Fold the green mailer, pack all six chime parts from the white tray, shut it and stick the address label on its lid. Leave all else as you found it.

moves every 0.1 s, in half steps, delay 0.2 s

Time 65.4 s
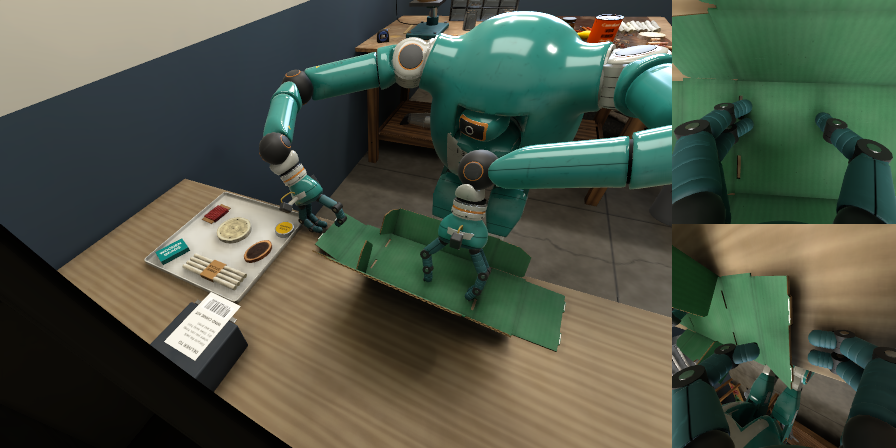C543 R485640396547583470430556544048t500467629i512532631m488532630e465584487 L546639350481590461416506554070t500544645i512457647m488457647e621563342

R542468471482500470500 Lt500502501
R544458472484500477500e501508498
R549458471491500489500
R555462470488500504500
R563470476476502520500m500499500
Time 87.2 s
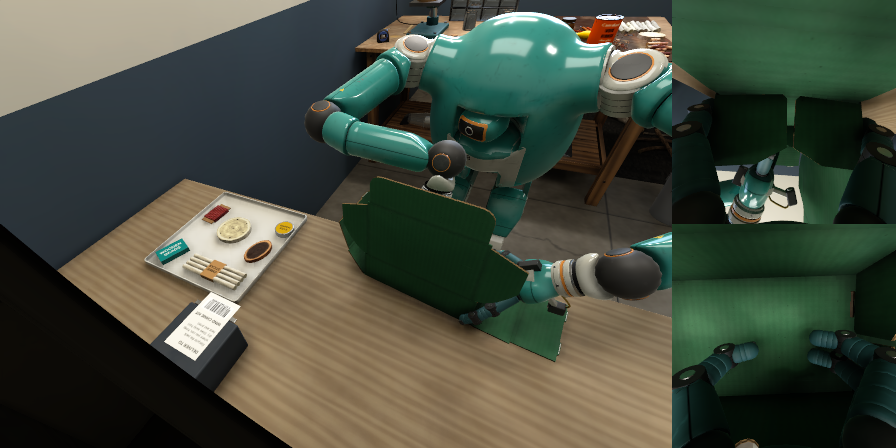C543 R532639366479594473418498557050t500465631i512532631m488532633e486584428 L559639347436564542445500416126t500588637i512422645m488416640e667582342

Li500501501
hold
Lt500498501
Li500502501
Lt500497501i500503501
R502500501 Li500503501
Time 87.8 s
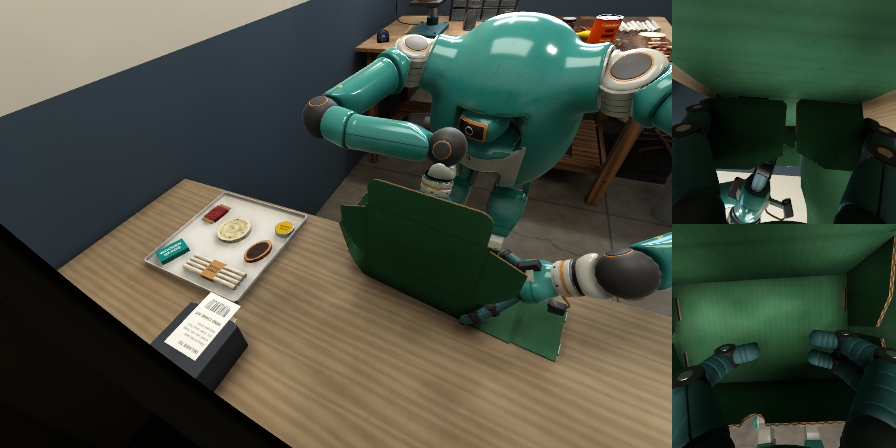C543 R533636367480594472418500558048t500467629i512532631m488532631e485582428 L560639347436564542445500417126t500589636i512421644m488414638e667582342

L502502501i500503502
R502500501 Lt500503499i500503502m500497499
Lt500498502i500508503m500501501
Lt500492505i500513505m500507504
Li500510503
Lt500493504i500506502m500505503
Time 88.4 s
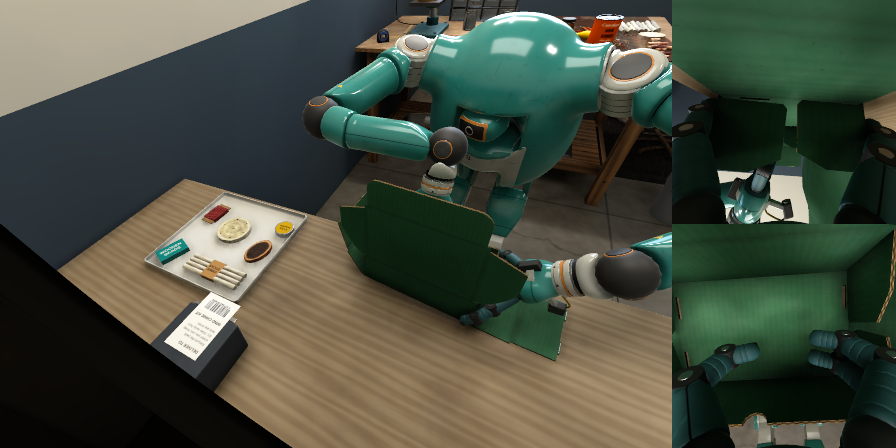C543 R533636367480594472418500558048t500467629i512532631m488532631e485582428 L560639347436564542445500417126t500590635i512424645m488413638e667583342

Lt500497502i500504501m500499500
L499502502t500499501i500502501m500496498
R499472504496500502500 Li500501501m500499500
R498422510491498506500 Lt500499500i500501500m500502501
R493392517491498506500 Lt500500499i500499500m500501500
